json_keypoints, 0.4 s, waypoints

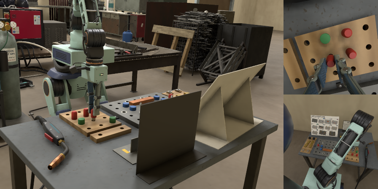R 480 -222 67, 1 0 -100, -100 0 -1, 22. Base. Camera 1393 -827 488, -69 65 -31, 67 74 7
{"arm": {"points": [479.6, -221.6, 187.0, 501.3, -221.6, 67.1, 459.6, -221.6, 66.8]}, "base": [0.0, 0.0, 0.000]}

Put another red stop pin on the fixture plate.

{"arm": {"points": [462.3, -160.9, 227.8, 473.0, -160.9, 107.9, 453.0, -160.9, 107.8]}, "base": [-0.1, 0.3, 0.000]}
